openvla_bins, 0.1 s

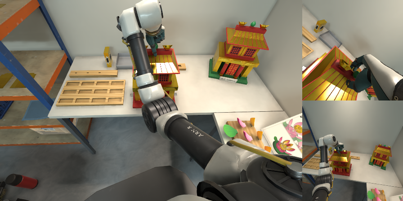R 16 -229 651, 19 59 79, -3 -80 60, 34, tips 15 22 125, 24 71 126, 6 72 126, -10 41 60, -22 40 54. Base. Camera 692, 1 -61 -79

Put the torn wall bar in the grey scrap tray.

128 128 128 128 128 128 94 128 128 128 128 128 128 128 128 128 128 128 128 128 128 128 128 128 128
